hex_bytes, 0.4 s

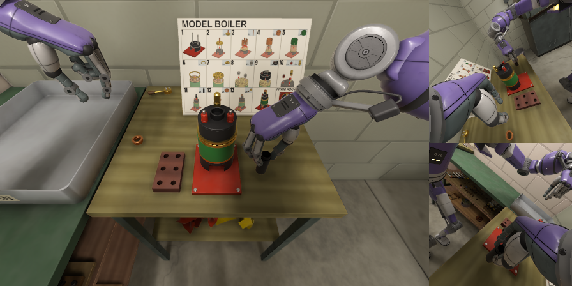R 109 300 232, 0 100 0, -99 0 -17, 17, tips 15 29 124, 25 61 126, 6 61 125, -10 42 56. L -225 180 286, 0 100 -1, -97 0 -26, 12, tips 15 -28 124, 15 -66 125, 7 -44 74, -10 -40 66. Base. Head 0 48. Camera 412, 0 74 67, 100 0 0

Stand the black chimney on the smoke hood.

7358D339A800800800FA9800800800800800800800800800800800800800800800800800800DFE800800800800800800800800800800800800800800800800800
